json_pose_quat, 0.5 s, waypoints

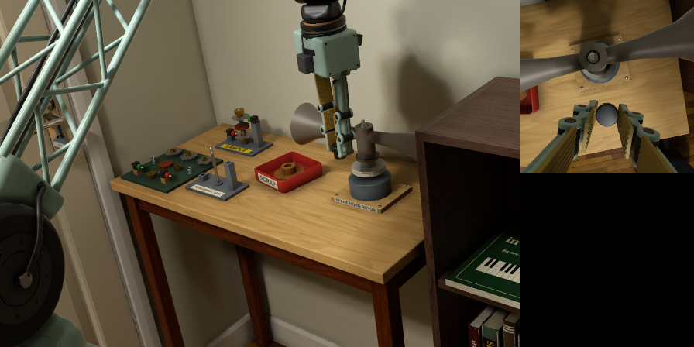R 907 270 171, 0 0 -100, -35 -94 0, 33. Camera -179 -688 794, 60 68 -42, 68 -71 -17
{"arm": {"position": [0.907, 0.270, 0.171], "rotation": [0.002, -0.984, 0.179, -0.001], "gripper": 0.033}}

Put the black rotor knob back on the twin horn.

{"arm": {"position": [0.985, 0.269, 0.233], "rotation": [0.003, -1.000, 0.018, 0.000], "gripper": 0.023}}
